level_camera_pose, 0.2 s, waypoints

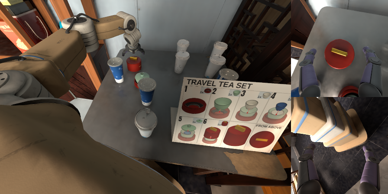R 311 564 -138, -64 75 15, 74 56 37, 126, tips 0 -74 146, 0 74 147. L -86 411 719, -9 76 64, 99 0 14, 126, tips 0 72 146, 0 -72 147. Base. Camera 1287, 0 78 62, 100 0 0
R578641215436575515574556537126t500500500i500500500 L478603430491576564599500514126t500500500i500500500 B500500500

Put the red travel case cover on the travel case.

L478604430491576564599500514126
